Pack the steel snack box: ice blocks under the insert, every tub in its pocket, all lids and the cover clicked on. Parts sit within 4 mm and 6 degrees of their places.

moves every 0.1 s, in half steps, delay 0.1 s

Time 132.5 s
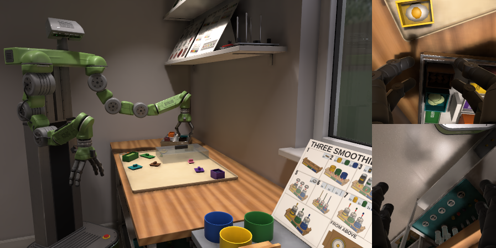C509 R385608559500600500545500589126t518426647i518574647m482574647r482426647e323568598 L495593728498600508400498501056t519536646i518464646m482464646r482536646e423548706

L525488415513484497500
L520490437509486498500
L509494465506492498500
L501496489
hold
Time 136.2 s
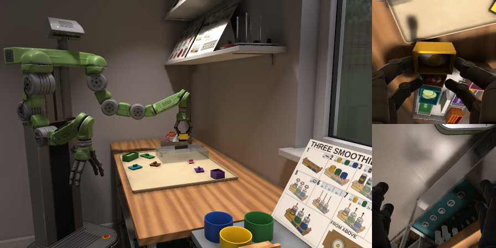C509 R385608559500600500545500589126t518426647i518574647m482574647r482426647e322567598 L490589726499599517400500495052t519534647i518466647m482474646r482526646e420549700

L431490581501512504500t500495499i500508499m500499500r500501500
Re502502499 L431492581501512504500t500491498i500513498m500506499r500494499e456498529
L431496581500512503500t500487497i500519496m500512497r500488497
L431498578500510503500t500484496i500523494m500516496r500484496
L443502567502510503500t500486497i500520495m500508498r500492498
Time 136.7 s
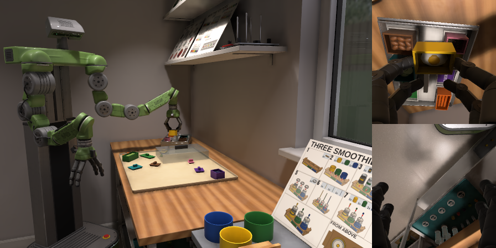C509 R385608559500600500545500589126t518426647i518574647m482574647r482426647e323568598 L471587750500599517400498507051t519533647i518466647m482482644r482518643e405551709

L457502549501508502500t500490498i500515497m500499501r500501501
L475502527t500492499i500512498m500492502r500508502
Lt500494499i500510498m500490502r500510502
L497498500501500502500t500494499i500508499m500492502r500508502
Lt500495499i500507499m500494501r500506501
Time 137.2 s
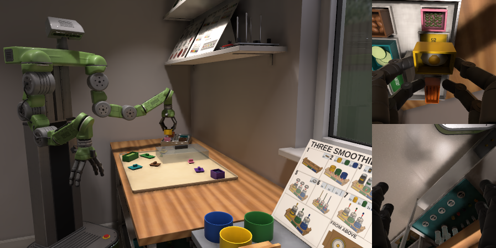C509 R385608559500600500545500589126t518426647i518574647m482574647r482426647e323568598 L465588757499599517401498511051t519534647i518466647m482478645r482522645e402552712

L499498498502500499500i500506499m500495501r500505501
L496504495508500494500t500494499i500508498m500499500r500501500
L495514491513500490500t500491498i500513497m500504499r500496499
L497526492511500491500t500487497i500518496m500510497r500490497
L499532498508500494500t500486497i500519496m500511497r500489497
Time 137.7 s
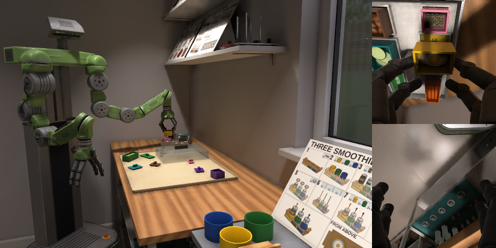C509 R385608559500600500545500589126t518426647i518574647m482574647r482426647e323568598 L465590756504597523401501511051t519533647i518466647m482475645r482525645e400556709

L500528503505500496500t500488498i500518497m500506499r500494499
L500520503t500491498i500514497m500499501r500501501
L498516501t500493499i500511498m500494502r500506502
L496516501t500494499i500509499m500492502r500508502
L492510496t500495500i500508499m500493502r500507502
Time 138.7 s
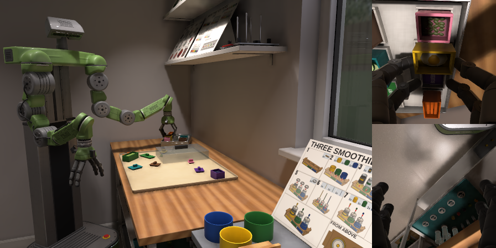C509 R385608559500600500545500589126t518426647i518574647m482574647r482426647e323568598 L465599757500598519401497511052t519534647i518465647m482473646r482527646e399560710

L498500501t500485497i500522495m500514496r500486496
Lt500486497i500520495m500510497r500490497
Lt500489498i500516497m500501500r500499500
Lt500492499i500512498m500494502r500506502
Lt500495499i500508499m500494502r500506502
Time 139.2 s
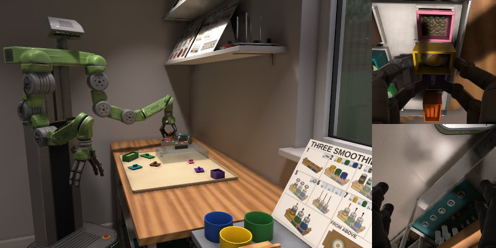C509 R385608559500600500545500589126t518426647i518574647m482574647r482426647e323568598 L465600757498598517401497511051t519533647i518466647m482483643r482517643e401559711

L499500498t500498500i500503500m500501500r500499500
L497500500t500500499i500499500m500504498r500496498
L497500500t500501500i500499500m500503498r500497498
L497500500t500501500i500499500m500500499r500500499
Lt500502500i500498500m500498500r500502500
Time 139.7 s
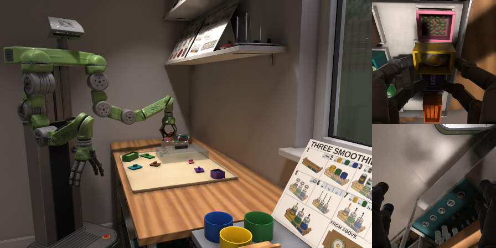C509 R385608559500600500545500589126t518426647i518574647m482574647r482426647e323568598 L465600757498598517401497511055t519535647i518464647m482483643r482517643e401559711

L498494497t500505500i500495500m500492501r500508501
L495474491t500505500i500494500m500484503r500516503
L494456479498502501500t500503500i500497500m500484503r500516503
L487460447497506500500t500499500i500501499m500488502r500513502
L481474413496508501500i500503500m500493501r500507501
L479486397496508501500
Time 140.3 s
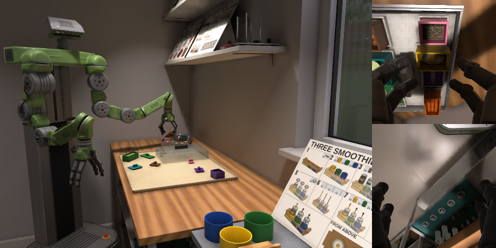C509 R385608559500600500545500589126t518426647i518574647m482574647r482426647e323568598 L464594751499599516401497513064t519540647i518460647m482466646r482534646e399557709

L479494395496508501500
L477498394494508502500i500501500
L477498394493510500500r500501500
L478498396493510500500
L478500396494508502500
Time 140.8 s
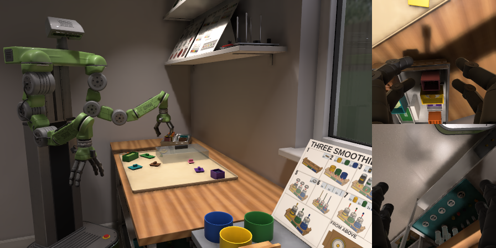C509 R385608558500600500545500589126t518426647i518574647m482574647r482426647e323568598 L459592724501599513402498521060t519538647i518462647m482463646r482537646e389558697

L478500396494508502500
L477498394493510500500
L478498393493510500500
L478498396494508502500
L478498396494508502500
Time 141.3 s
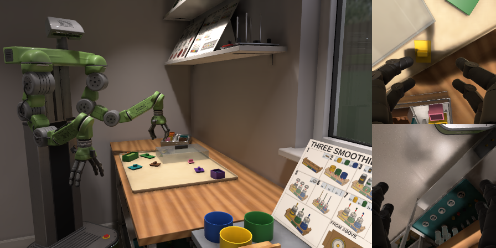C509 R385608558500600500545500589126t518426647i518574647m482574647r482426647e323568598 L454592696501600508404499529060t519538647i518462647m482463646r482538646e381558690

L478498396494510502500
L479498395493510500500
L477500394493508500500
L478500396494508502500
L479498400494510502500
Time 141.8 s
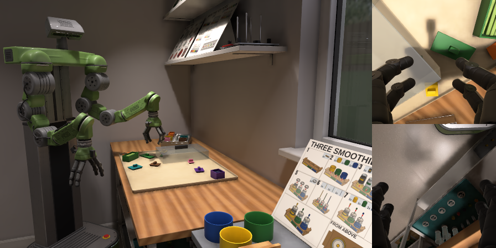C509 R385608558500600500545500589126t518426647i518574647m482574647r482426647e323568598 L448591668501600504407499537060t519538647i518462647m482463646r482538646e379557685

L481498413493508500500
L486498433494506499500
L492498463
hold
L497500500498500501500
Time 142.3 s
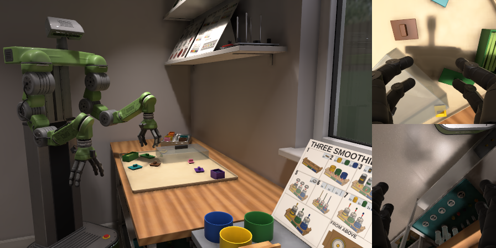C509 R385608558500600500545500589126t518426647i518574647m482574647r482426647e323568598 L444591648501600501409500543060t519538647i518462647m482463646r482538646e380556680

hold
hold
hold
hold
B496499500
B485496500
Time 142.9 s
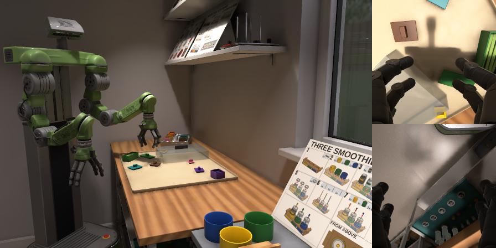C509 R385608558500600500545500589126t518426647i518574647m482574647r482426647e323568598 L444591647500600500409500543060t519538647i518462647m482463646r482538646e381556680

B470491500
B457487500
B450485500
B448485500
B454487500
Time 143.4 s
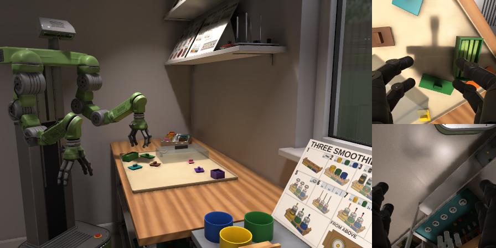C509 R367608562500600500545500589126t518426647i518574647m482574647r482426647e305568602 L427591651500600500409500543060t519538647i518462647m482463646r482538646e363556684

B465490500
L510506500 B481495500
hold
hold
hold
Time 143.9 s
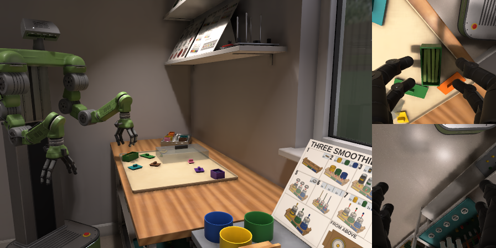C509 R351608565501600500545500589126t518426647i518574647m482574647r482426647e290568605 L410591654501600500409500543060t519538647i518462647m482463646r482538646e348556687

hold
hold
hold
hold
hold
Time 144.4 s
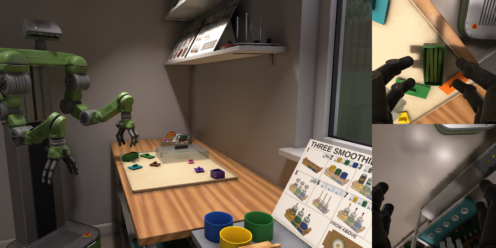C509 R352608565500600500545500589126t518426647i518574647m482574647r482426647e290568605 L411591654500600500409500543060t519538647i518462647m482463646r482538646e348556687

hold
hold
L497516500t500499500i500502500m500501500r500498500
L495538496t500495499i500508499m500507499r500492499e494522502
Re502498499 L498554497500498500500t500498500i500502500m500502500r500498500e492528503
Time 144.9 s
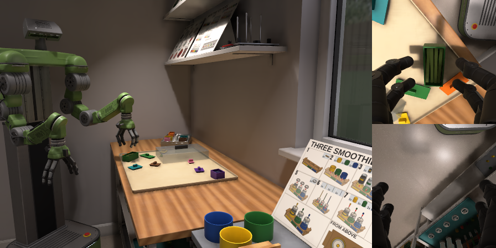C509 R352608565500600500545500589126t518426647i518574647m482574647r482426647e290568605 L412593654500600500410500543059t519538647i518463647m482463646r482537646e348558687

Re500496500 L499558498t500495500i500506499m500506500r500494500e491528505
Re500496500 L499546498t500500501i500498500m500498501r500502501e491522505
Re500496500 L497534500e492514503
Re500496500 L498522501e495510504
L498514501
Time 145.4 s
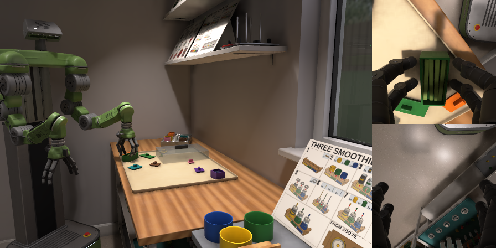C509 R352608565500600500545500589126t518426647i518574647m482574647r482426647e290567605 L411606653500600501409499542053t519535647i518466646m482466647r482534647e346564687

L498506501t500500499
L498502501
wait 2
Lt500498500i500503500m500503500r500497500
Lt500496500i500505500m500505500r500495500
Lt500496500m500505500r500495500
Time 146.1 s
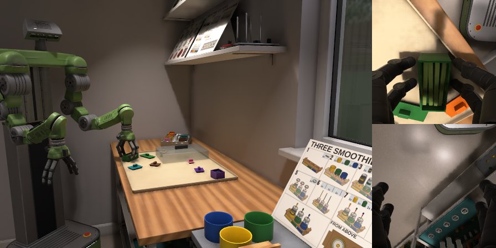C509 R352608565500600500545500589126t518426647i518574647m482574647r482426647e290567605 L411608653500600500409500542050t519533646i518467646m482467647r482533647e346564688

Lt500496500i500505500m500505500r500495500
Lt500496500i500505500m500505500r500495500
Lt500499500i500501500m500502499r500498499
Lt500496499i500507498m500508498r500491498
Lt500491498i500514496m500514496r500485496
Lt500489497i500517495m500518495r500482495
Li500516496
L498492501
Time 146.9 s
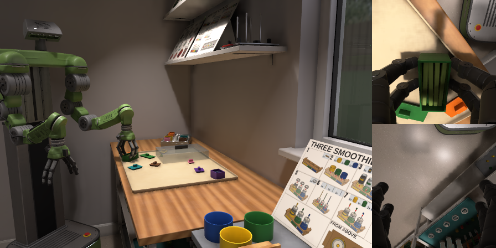C509 R352608565500600500545500589126t518426647i518574647m482574647r482426647e290567605 L411608653500600500409500542041t519529646i518472646m482472646r482529647e346564688

Re503508498 L501470504
L504450512
L518442539500496500500
Re502502499 L533446568500494500500e513452510
L542462587500492500500e517460515
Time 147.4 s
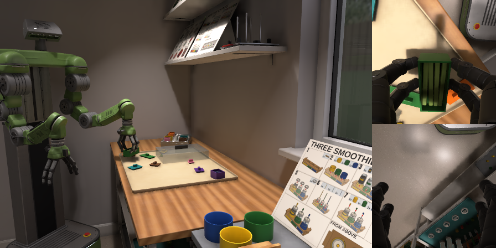C509 R352608565500600500545500589126t518426647i518574647m482574647r482426647e290568605 L413599657500600500409500541041t519529646i518472646m482472646r482529647e347559688

Re500502500 L548476595501492502500e524472514
Re500506500 L547484597501492502500e529480515
Re502506499 L549484596502492499500e533482517
L548486595502492499500
L546484596502492499500
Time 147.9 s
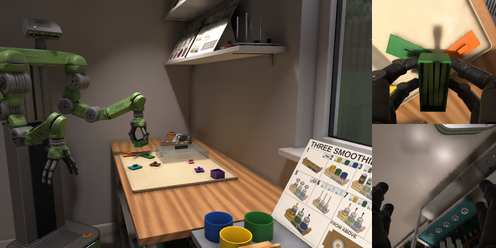C509 R352608565500600500545500589126t518426647i518574647m482574647r482426647e290569605 L426592681499600500406499534041t519529646i518472646m482472646r482529647e353552693

L547484597503492500500
L547486597503492500500
L549486596502492499500
L548486595502492499500
L546486596502490499500
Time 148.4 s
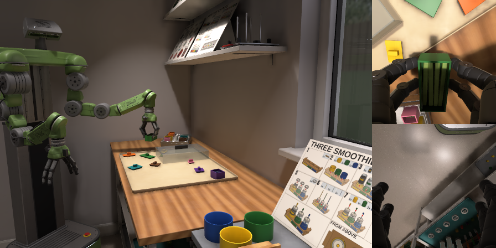C509 R352608565500600500545500589126t518426647i518574647m482574647r482426647e290569605 L439589707498600500404498527041t519529646i518472646m482472646r482529647e366547700

Re502502499 L546488596502490499500e552476541
L549492596502492499500e554474544
L549494596503492498500e555476546
Re500492500 L549496596503492498500
L548496595503492498500
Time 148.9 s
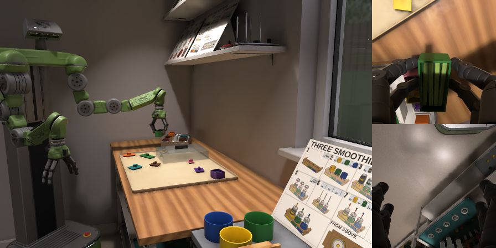C509 R352608565500600500545500589126t518426647i518574647m482574647r482426647e290569605 L453587736497600500402497518041t519529646i518472646m482472646r482529647e384538714

L548494595500492497500
L545498591500492497500
L538500579503492498500
L531504560503494498500
L517500532
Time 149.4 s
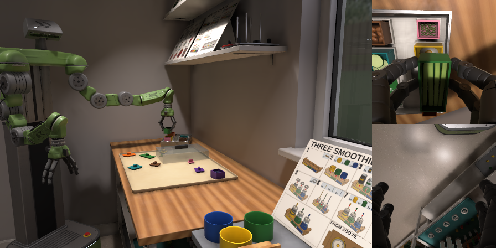C509 R352608565500600500545500589126t518426647i518574647m482574647r482426647e290568605 L464588758496600500401496512041t519529646i518472646m482472646r482529647e396529726

hold
hold
L499498496
hold
hold
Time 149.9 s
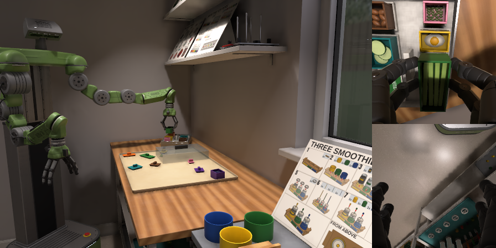C509 R352608565500600500545500589126t518426647i518574647m482574647r482426647e290568605 L466588762497600500401497511041t519529646i518472646m482472646r482529647e398527729

B501501500
B506507500
B515519500
B524531500
B531539500
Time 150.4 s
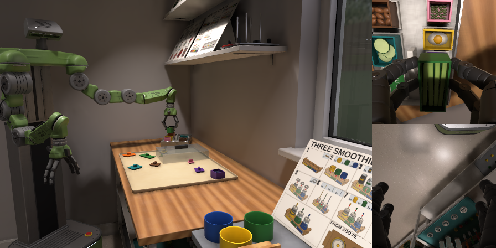C509 R355608566501600500545500589126t518426647i518574647m482574647r482426647e294568606 L469587763498600501401498511041t519529646i518472646m482472646r482529647e402527731

B532540500
B529536500
B521527500
B511514500
hold
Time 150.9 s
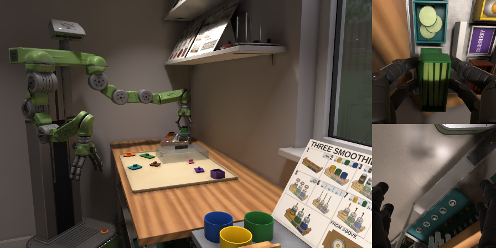C509 R380608577499600499545501589126t518426647i518574647m482574647r482426647e316568617 L494590774496600500401497511041t519529646i518472646m482472646r482529647e424527741

hold
hold
L500502500500500500500
hold
hold
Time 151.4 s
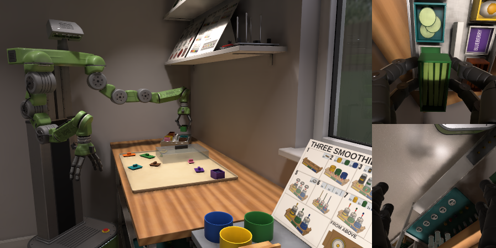C509 R378608577500600500545500589126t518426647i518574647m482574647r482426647e317568617 L493588774498600500401498511041t519529646i518472646m482472646r482529647e425527741

hold
hold
hold
L497512500502500493500
L501530502506500488500
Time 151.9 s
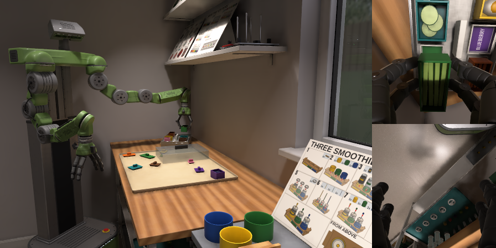C509 R379608577500600500545500589126t518426647i518574647m482574647r482426647e317568617 L493588774498600501401498511041t519529646i518472646m482472646r482529647e424529741

L500538500505500491500
L500532500504500495500
L497524500
L496518498
L496514498
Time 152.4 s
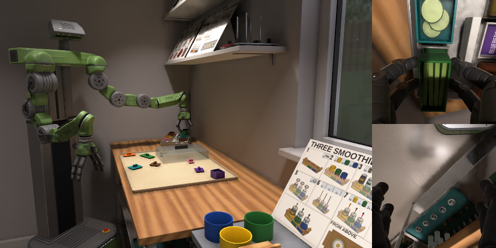C509 R379608577500600500545500589126t518426647i518574647m482574647r482426647e317568617 L494597775504600504401503510041t519529646i518472646m482472646r482529647e422536739

L496514498
L494508495
L491502495500500500500
L495500496498500507500
L502504499495500516500
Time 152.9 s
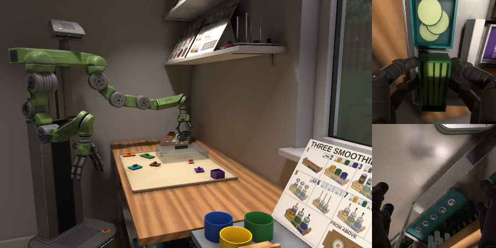C509 R379608577500600500545500589126t518426647i518574647m482574647r482426647e317568617 L493600774504600504401503511041t519529646i518472646m482472646r482529647e421538739

L503504500495500514500
L500504500
L497502500
L496502498500500500500
hold
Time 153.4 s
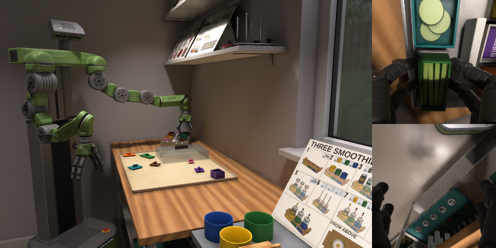C509 R379608577500600500545500589126t518426647i518574647m482574647r482426647e317568617 L494601774496600501401496510041t519529646i518472646m482472646r482528646e427529741

hold
L496486498
L496470498
L497458500
L494458499
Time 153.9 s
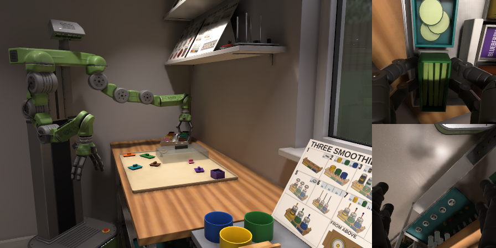C509 R379608577500600500545500589126t518426647i518574647m482574647r482426647e317568617 L494598774495600501401495510041t519529646i518472646m482472646r482528646e427529741

L494472499
hold
hold
hold
hold
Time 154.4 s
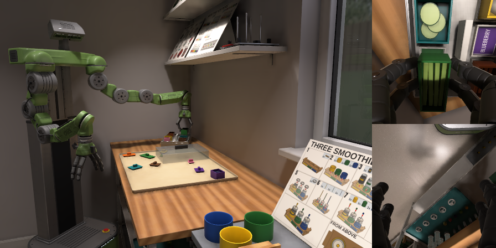C509 R379608577500600500545500589126t518426647i518574647m482574647r482426647e317568617 L494593774495600501401495510041t519529646i518472646m482472646r482528646e426528741

Le502504499
hold
hold
Le506532501
Le506534501
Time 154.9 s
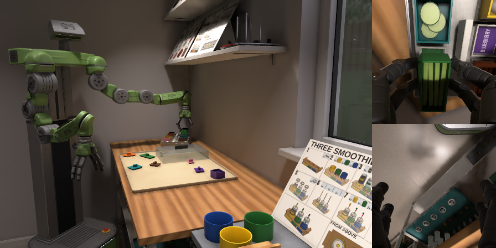C509 R379608577500600500545500589126t518426647i518574647m482574647r482426647e317568617 L494593774495600501401495511041t519529646i518472646m482472646r482528646e426528741

Le506536501
Le506538501
L499500498502500503500t500489497m500516496
L502504499506500508500
L503508500507500510500
L500512500505500509500
L497514500505500506500
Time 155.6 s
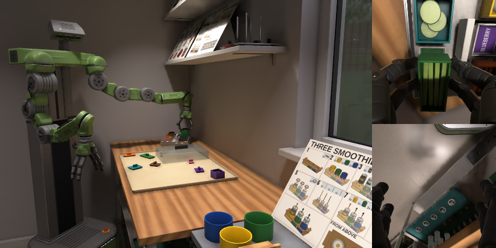C509 R379608577500600500545500589126t518426647i518574647m482574647r482426647e317568617 L494595774490599504401490510041t519529646i518472646m482472646r482528646e430524741

L497512500
L494512499
L494512499e498498501
L495512496e500496500
L500504490e499504496
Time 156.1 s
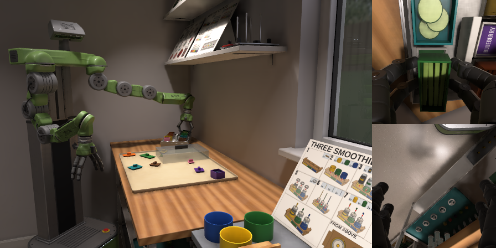C509 R379608577500600500545500589126t518426647i518574647m482574647r482426647e317568617 L494599774487599506401487510041t519529646i518472646m482472646r482528646e432521741

L502500493498500494500e489538496
L497502500493500488500e471580502
L492504503490500487500
L492506503494500492500
L497500502
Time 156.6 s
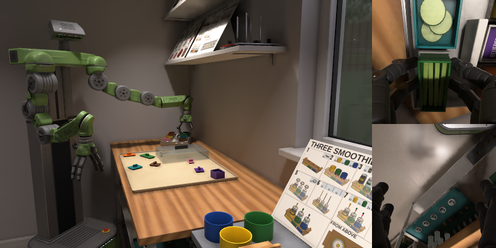C509 R379608577500600500545500589126t518426647i518574647m482574647r482426647e317568617 L495601774495600501401494510041t519529646i518472646m482472646r482528646e428533741

hold
hold
hold
hold
hold
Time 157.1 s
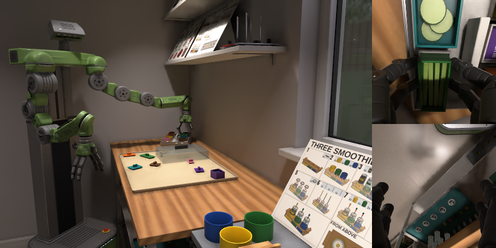C509 R379608577500600500545500589126t518426647i518574647m482574647r482426647e317568617 L495602774495600501401495510041t519529646i518472646m482472646r482528646e428533741

hold
L494496499
hold
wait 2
L496498498t500492498i500512498m500512498r500487497
L496500498t500497499i500504499m500504499r500496499
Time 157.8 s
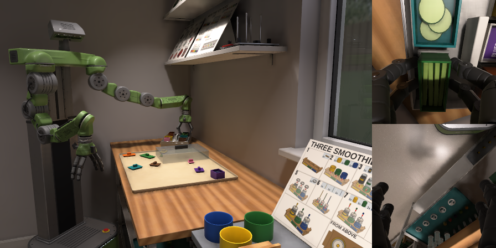C509 R379608577500600500545500589126t518426647i518574647m482574647r482426647e317568617 L494602774495600501401495510041t519529646i518472646m482472646r482528646e427533741

Lt500501500i500499500m500499500r500501500
L497498500t500501500
Lt500502500i500499500m500499500r500502500
L496492498i500499500m500499500
L495472491500498500500m500499500
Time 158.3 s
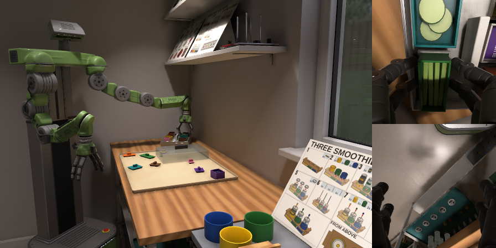C509 R379608577500600500545500589126t518426647i518574647m482574647r482426647e317568617 L494602774495600501401495510045t519531646i518470646m482469647r482531647e427533741

L494452479499494498500
L484454447500482497500i500499500m500499500r500501500
L476468413500472497500t500501500
L474482394500466497500i500499500m500499500r500501500
L474488391499464498500i500499500m500499500r500501500
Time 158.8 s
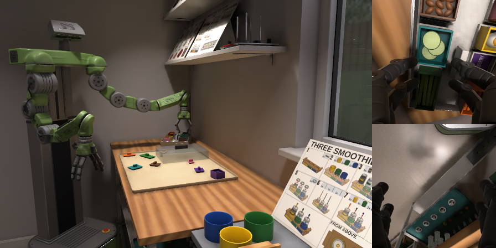C509 R379608577500600500545500589126t518426647i518574647m482574647r482426647e317568617 L491593758498600501400498492047t519532646i518468646m482468647r482532647e421545732

L473492392500464500500t500501501
L475492396500464500500
L478494409499470498500
L482494428499476498500
L488496459498486501500
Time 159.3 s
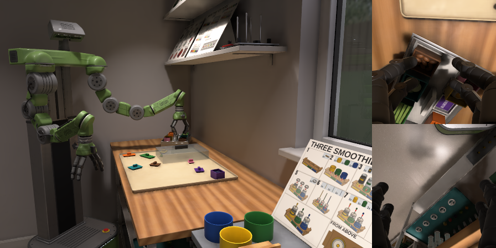C509 R379608577500600500545500589126t518426647i518574647m482574647r482426647e317568617 L486591735501600501406501466049t519533647i518468646m482468647r482532647e414553721

hold
hold
hold
hold
hold
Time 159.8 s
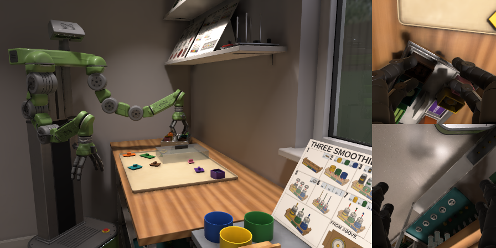C509 R379608577500600500545500589126t518426647i518574647m482574647r482426647e317568617 L485591732500600500408500462049t519533647i518468646m482468647r482532647e413554719

B503498500
B507493500
B512488500
B517483500
B522478499
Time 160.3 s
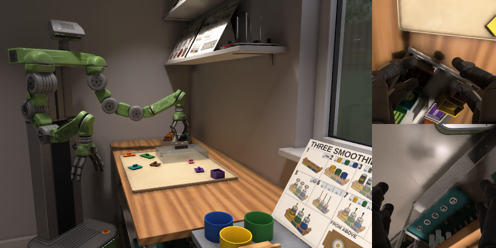C509 R381608573500600500545500589126t518426647i518574647m482574647r482426647e318568613 L486591728500600500408500462049t519533647i518468646m482468647r482532647e415554715

B526474499
B530470500
B534466500
B538462499
B541458499
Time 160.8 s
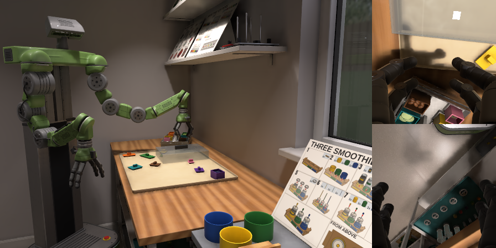C509 R387608551500600500546500589126t518426647i518574647m482574647r482426647e325568594 L493591706500600500407500462049t519533647i518468646m482468647r482532647e421554695

B544455500
B547453500
B549452499
B550450499
B551449499
